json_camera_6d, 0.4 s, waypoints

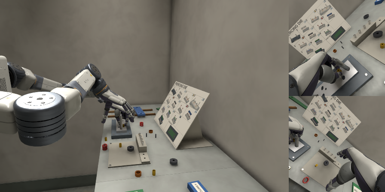R -116 101 773, 0 98 22, 97 -6 24, 96, tips 15 -12 123, 21 106 124, 4 106 125, -13 107 122, -28 104 102. L -119 159 1016, 6 97 22, -100 6 2, 1, tips 16 -35 125, 16 -58 125, 6 -44 66, -10 -42 59, -22 -41 54. Base. Camera 1209, 0 -98 -22
{"right": {"position": [-0.116, 0.101, 0.773], "rotation": [-0.252, -0.208, 0.945, 0.968, -0.058, 0.245], "gripper": 0.096, "thumb": [0.015, -0.012, 0.123], "index": [0.021, 0.106, 0.124], "middle": [0.004, 0.106, 0.125], "ring": [-0.013, 0.107, 0.122], "little": [-0.028, 0.104, 0.102]}, "left": {"position": [-0.119, 0.159, 1.016], "rotation": [-0.006, 0.219, -0.976, -0.998, 0.060, 0.020], "gripper": 0.001, "thumb": [0.016, -0.035, 0.125], "index": [0.016, -0.058, 0.125], "middle": [0.006, -0.044, 0.066], "ring": [-0.010, -0.042, 0.059], "little": [-0.022, -0.041, 0.054]}, "base": [0.000, 0.000, 0.000]}

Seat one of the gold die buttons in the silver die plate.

{"right": {"position": [-0.116, 0.101, 0.773], "rotation": [-0.252, -0.208, 0.945, 0.968, -0.058, 0.245], "gripper": 0.096, "thumb": [0.015, -0.012, 0.123], "index": [0.021, 0.106, 0.124], "middle": [0.004, 0.106, 0.125], "ring": [-0.013, 0.107, 0.122], "little": [-0.028, 0.104, 0.102]}, "left": {"position": [-0.119, 0.161, 1.016], "rotation": [-0.007, 0.221, -0.975, -0.998, 0.059, 0.021], "gripper": 0.001, "thumb": [0.017, -0.041, 0.122], "index": [0.017, -0.052, 0.123], "middle": [0.006, -0.044, 0.066], "ring": [-0.010, -0.042, 0.058], "little": [-0.021, -0.041, 0.053]}, "base": [0.000, 0.000, 0.000]}
